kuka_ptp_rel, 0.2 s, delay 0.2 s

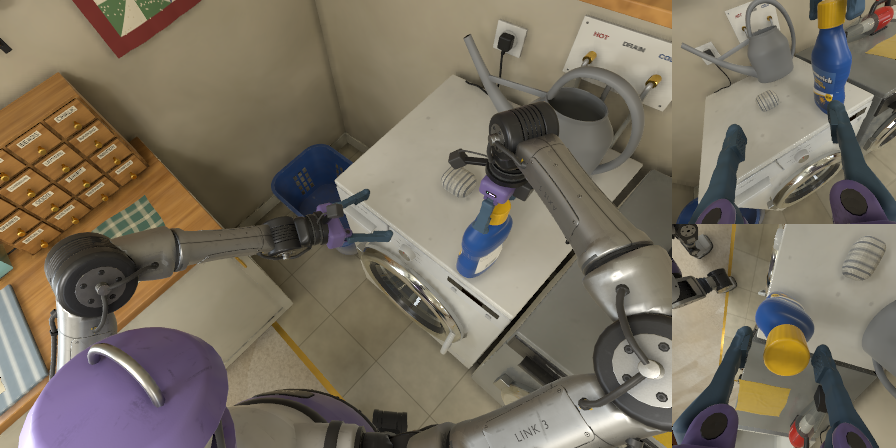R joints -23 135 21 88 -48 84 144, 476 -431 1105, 0 0 -100, 75 -66 0, 75. L joints 135 -15 -143 93 -52 -28 -159, 513 -202 1048, 37 -86 -34, -92 -39 0, 100. Torso joints 186. Camera 108 -258 1746, 48 17 -86, 3 -98 -18

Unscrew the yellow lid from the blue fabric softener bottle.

R: GRIP(35.0)
